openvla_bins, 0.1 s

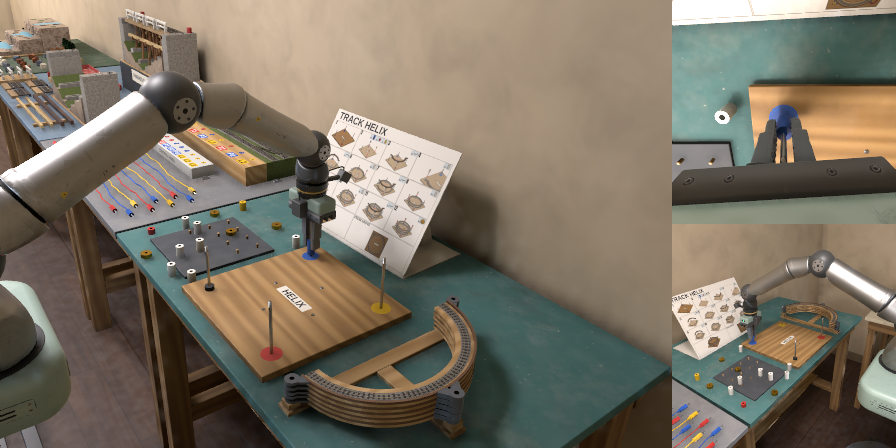R -56 41 1348, -3 90 44, 65 35 -67, 16. Base. Camera 691, 3 -89 -45

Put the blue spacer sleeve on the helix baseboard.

128 129 129 128 128 128 0 128 128 128
